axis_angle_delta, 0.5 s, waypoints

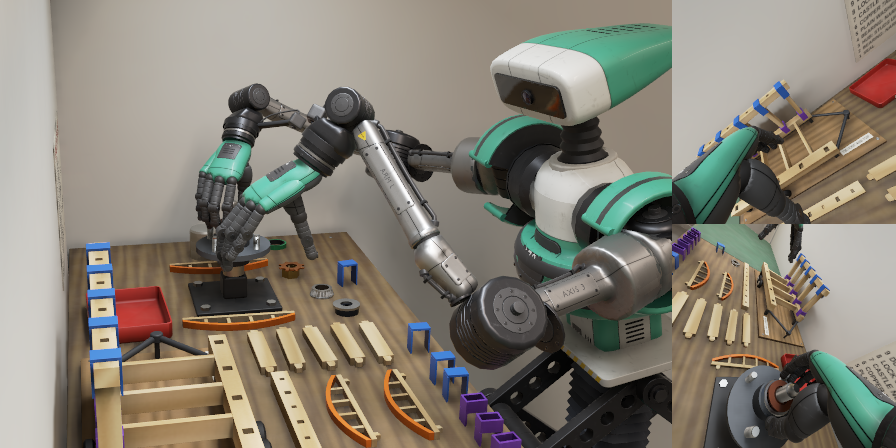R 566 -310 1011, 2 2 -100, 54 84 3, 56, tips 15 11 125, 21 83 125, 4 82 125, -12 83 122, -28 85 110. L 583 110 1095, 0 0 -100, -100 0 0, 96, tips 15 12 123, 21 -106 124, 4 -106 125, -13 -107 122, -28 -104 102. Base. Camera 819 1328 1541, -25 -92 -31, -97 25 2

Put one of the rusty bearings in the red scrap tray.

right position: 0.0 0.0 0.0; gripper: 2.9; thumb: 0.0 0.7 0.0; index: 0.0 -1.0 0.0; middle: 0.0 -1.0 0.0; ring: 0.0 -1.0 0.0; little: 0.0 -0.7 0.0
left position: 0.0 0.0 0.0
base: 0.0 0.0 0.0
